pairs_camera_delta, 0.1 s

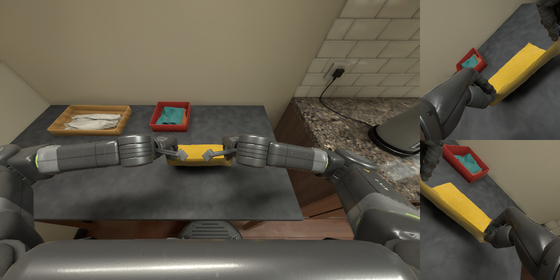R 67 62 546, 0 60 80, -16 -79 60, 0, tips 15 38 125, 20 51 126, 5 51 126, -12 47 122, -28 49 109. L -141 62 546, 0 61 80, -16 79 -60, 0, tips 14 -39 124, 22 -50 126, 5 -50 125, -12 -47 122, -28 -49 109. Base. Head 0 53. Camera 593, 0 -60 -80

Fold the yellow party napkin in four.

R: position x=+0 y=-5 z=+11 thumb thumb_x=+5 thumb_y=+38 thumb_z=-20 index index_x=-1 index_y=-22 index_z=-10 middle middle_x=+0 middle_y=-10 middle_z=-6 ring ring_x=+0 ring_y=+0 ring_z=+0 little little_x=+0 little_y=+0 little_z=+0 | L: position x=-1 y=-5 z=+11 grip=+1 thumb thumb_x=+5 thumb_y=-35 thumb_z=-18 index index_x=-3 index_y=+19 index_z=-9 middle middle_x=+0 middle_y=+10 middle_z=-5 ring ring_x=+0 ring_y=+0 ring_z=+0 little little_x=+0 little_y=-1 little_z=+0 | base forward=+0 left=+0 turn_left=+0.0
